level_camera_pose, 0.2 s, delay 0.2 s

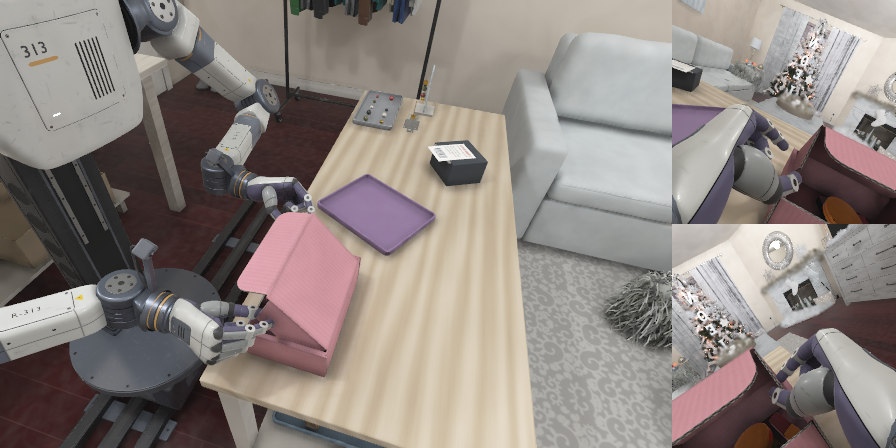R -82 528 341, 90 27 34, 41 -24 -88, 0, tips 16 35 124, 16 57 125, 7 44 65, -10 42 58, -22 41 52. L -42 522 573, 51 34 -79, -85 32 -41, 18, tips 15 -24 124, 15 -70 126, 6 -44 72, -10 -40 66, -21 -39 59. Base. Camera 638, 4 68 74, 100 -6 0
R479632335590527534541476412000t500500500i500500500m500500500r500500500l500500500 L490630393551534421415532459018t500500500i500500500m500500500r500500500l500500500 B500500500

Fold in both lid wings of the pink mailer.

R479633336590527535542477412000t498506498i501493498m500500501r500500501l501500499 L476618390548547426417550477022t500503500i500498500m500501501r500500499
